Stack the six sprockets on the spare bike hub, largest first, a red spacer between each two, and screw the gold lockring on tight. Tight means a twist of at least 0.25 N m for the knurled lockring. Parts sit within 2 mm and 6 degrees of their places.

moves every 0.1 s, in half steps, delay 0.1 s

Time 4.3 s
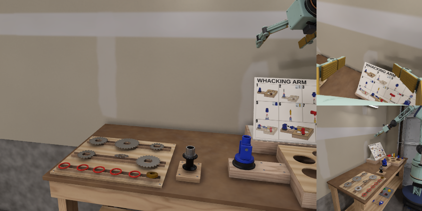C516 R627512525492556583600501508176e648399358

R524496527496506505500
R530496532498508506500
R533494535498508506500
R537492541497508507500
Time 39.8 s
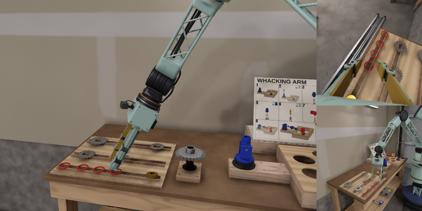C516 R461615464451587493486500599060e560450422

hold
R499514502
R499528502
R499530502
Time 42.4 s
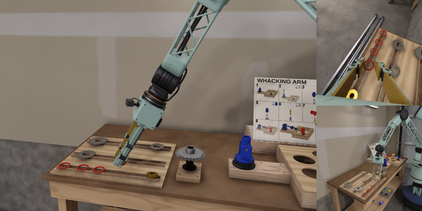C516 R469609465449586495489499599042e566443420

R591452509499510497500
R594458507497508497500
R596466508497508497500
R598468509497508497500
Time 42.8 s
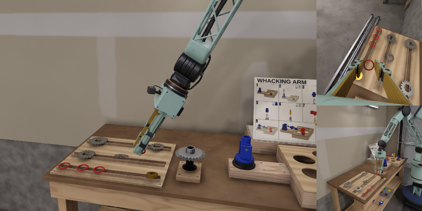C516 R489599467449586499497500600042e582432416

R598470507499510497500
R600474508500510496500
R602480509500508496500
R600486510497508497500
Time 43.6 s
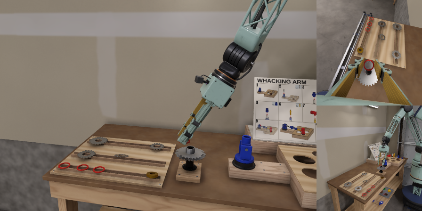C516 R529592470449586505511500599042e606420413

R523534503
R509526499
R501516498
R501508498
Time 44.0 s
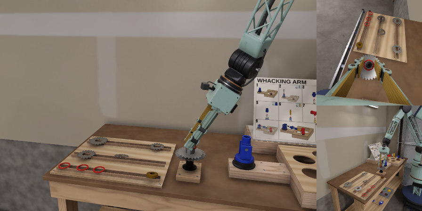C516 R532598470450587506512500599042e605422416

hold
R502502501
R499502502
R499504502
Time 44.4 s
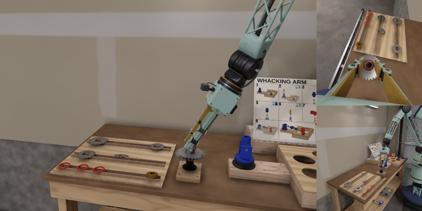C516 R532598471451587506512500599042e604422416

R498504499
R501502498
hold
hold
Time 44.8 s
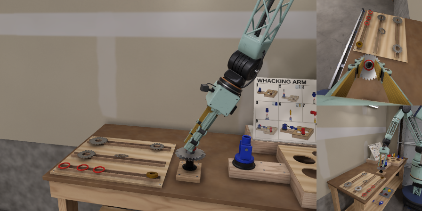C516 R532599470451587506512500599042e604423417

hold
R500508500
R500514500
R500516500
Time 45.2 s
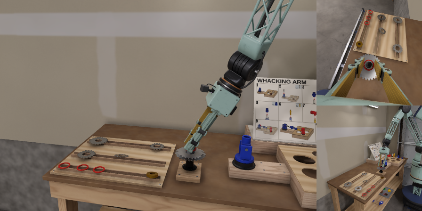C516 R532601470451587506512500599042e603423418

R500512500500500500513
R500508500
hold
hold
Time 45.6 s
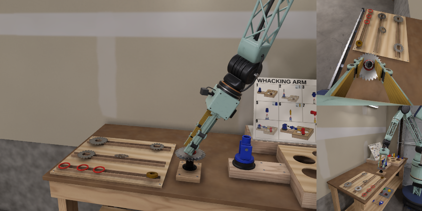C516 R532602470451587506512500599055e603424419

hold
R500500500
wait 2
R500482500
R497464503500500500540
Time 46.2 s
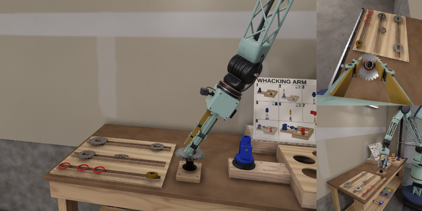C516 R531601471451587506512500599055e603424418

R478448513500502500540
R452448528500504500540
R429466543499508502540
R414490554499510502532
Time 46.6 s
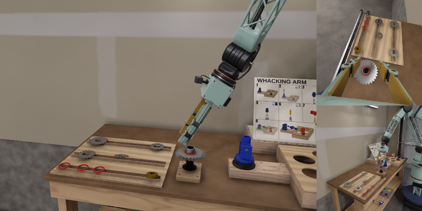C516 R523591476451587507516500599086e603421413

R405506561501510503500
R405504559503510503500
R407504560503510503500
R405506559503510503500
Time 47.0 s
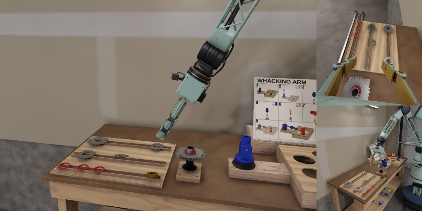C516 R503592489452587510522501597103e591429420

R405506559504512506500
R405506561504512506500
R405504561504512506500
R403506558504510506500
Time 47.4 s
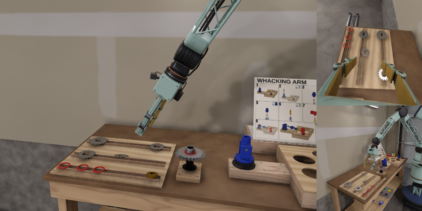C516 R482594502453587514530501595103e579439426

R403506558504510506500
R403508560504512506500
R403510558505512504500
R403510558507512505500
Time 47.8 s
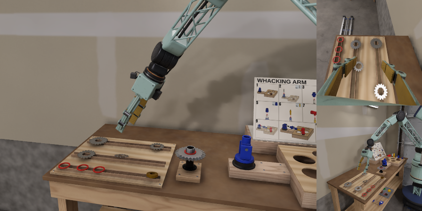C516 R462596515454587517537501593103e567451432

R403514558506510507500
R404518556504510506500
R406524557504510506500
R407530553506510507500
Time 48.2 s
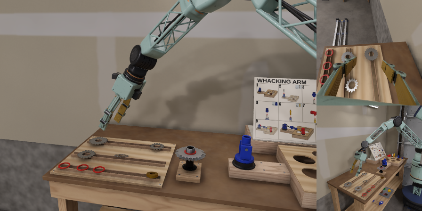C516 R442599527455587521544501590103e554468438

R420540548506510507500
R435548539
R461554523504504506500
R484556509
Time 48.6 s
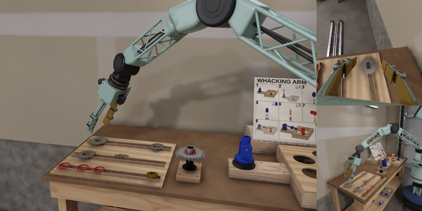C516 R429609536456587524548500588103e544485443

R496542500
R501528498
R501514498
hold
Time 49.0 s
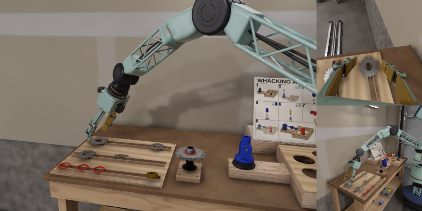C516 R428615536454585525548500587103e543487443

hold
R501502498501498503500
R503504499502496505500
R503506499505496509500
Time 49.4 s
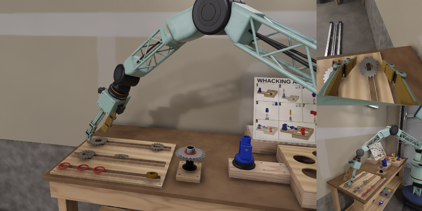C516 R428616535452584526547500588103e544487444

R503508499504494510500
R503514497504494510500
R506516500504494510500
R503516499504492510500
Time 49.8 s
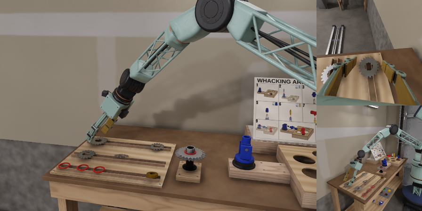C516 R429618535445579527544500590103e546485445

R504516501504492510500
R503518499504494510500
R500514500504494512500
R500512500502494512500
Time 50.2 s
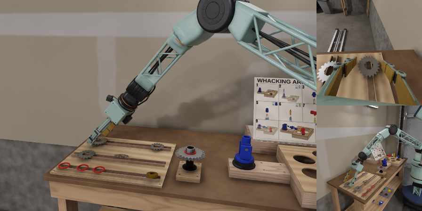C516 R430622535438574527539500592103e548486447

R501510503504494510500
R500508500504494510500
R499508502503496508500
hold
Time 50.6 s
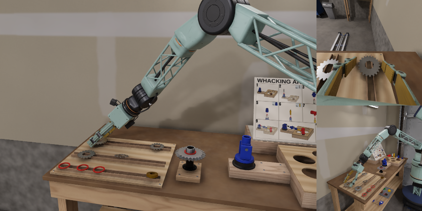C516 R430624535432569527536500593103e549488449

R498502499499498502500
hold
hold
R500502500500500500460
R500502500500500500490
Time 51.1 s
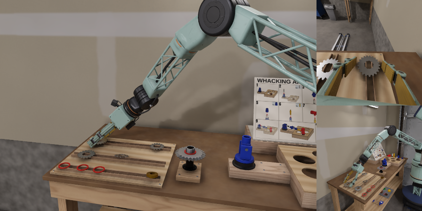C516 R430624535432568526536500593103e549488450

R500502500500500500490
R500504500500500500490
R500504500500500500460
R500504500501500498490
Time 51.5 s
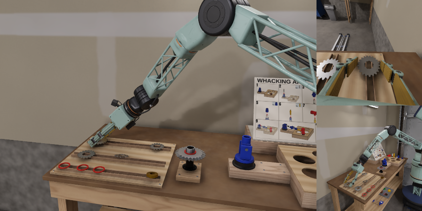C516 R430624535431568526535500594092e549488450

R498506499499500497460
R498506499498500499490
R498506499500500500490
R498506499500500500490
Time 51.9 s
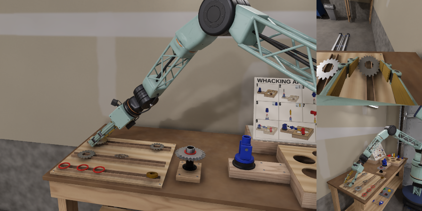C516 R430623535432568526536500593085e549488450

hold
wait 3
R498506499500500500518
hold
hold
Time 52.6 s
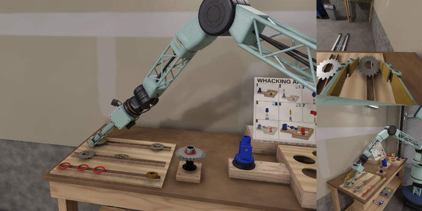C516 R430623535432568526536500593085e549488450

hold
hold
hold
R500502500
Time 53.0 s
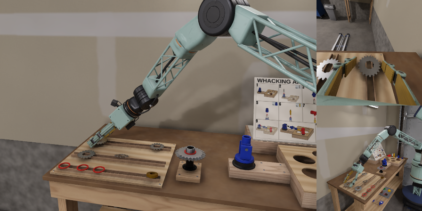C516 R430624535432568526536500593103e549488450

R500502500499502497500
R500500500497504492500
R498498499496504490500
R497496501496506490500
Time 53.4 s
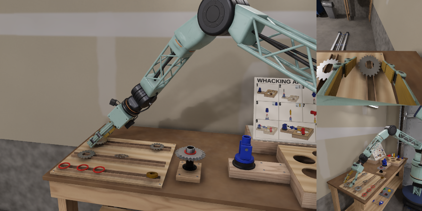C516 R430624535436572526537500593103e548488448

R499494502497508492500
R497492501497508492500
R497492501496506490500
R497494501496506490500
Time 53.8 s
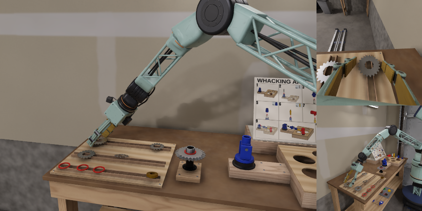C516 R429622535442577526542501591103e546487446

R499494502496508490500
R497496501496508490500
R497496501496506488500
R499498502496506490500
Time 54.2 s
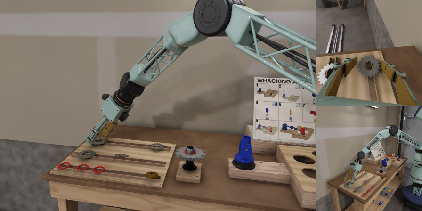C516 R429621535449582526546501589103e544489445

R501498503497506492500
R501500503500504496500
hold
hold
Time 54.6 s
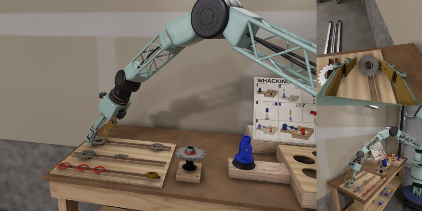C516 R429621536453585526549500587103e543490445

hold
R500500500500500500460
R500500500500500500460
R500500500500500500460
R500500500500500500460
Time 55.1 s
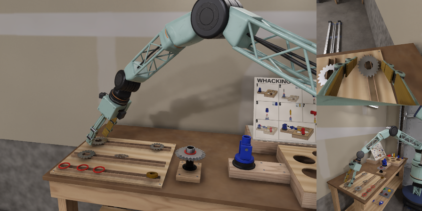C516 R429621536453585526549500587086e543490445

R500500500500500500460
R500500500500500500490
R500500500500500500490
R500500500500500500490
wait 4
R501488498
R506474496
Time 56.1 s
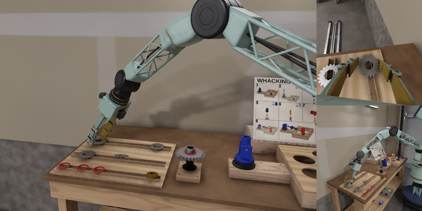C516 R429621536453585526549500587085e543489444

R524458484498498499500
R543452472499496497500
R564452459498492499500
R578458451499488497500
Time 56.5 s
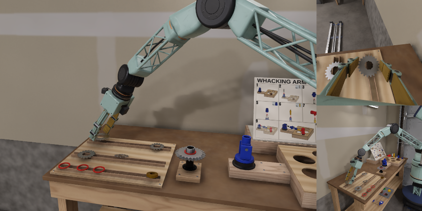C516 R436612531452584526547499588085e550475440

R584466447497488497500
R585470444495488496500
R585474444495486496500
R585476444495486496500
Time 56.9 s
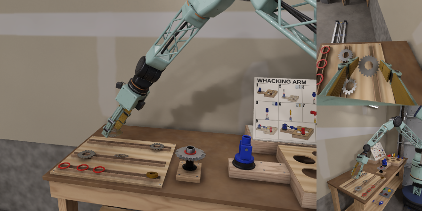C516 R454605520450583523540498592085e562458435

R585480444494486498500
R586482442494486498500
R586482442495488496500
R586482442495488496500
